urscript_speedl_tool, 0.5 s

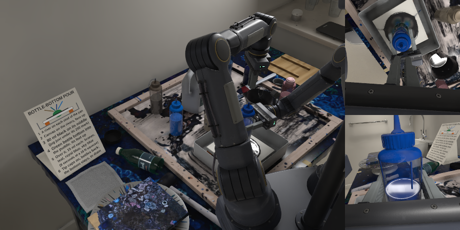R 271 884 1002, -89 0 -45, -45 0 89, 57. L 281 706 1010, 0 100 0, -14 0 99, 7. Base. Camera 1854, 0 64 76, 100 0 0

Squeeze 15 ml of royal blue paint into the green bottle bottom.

speedl(in_tool([0.000, 0.000, 0.000, 0.00, 0.00, 0.00]), a=5) # right
rq_move(136) # right
speedl(in_tool([0.000, -0.001, -0.063, 0.00, 0.00, 0.00]), a=5) # left
rq_move(254) # left
set_base([0.000, 0.000, 0.000])
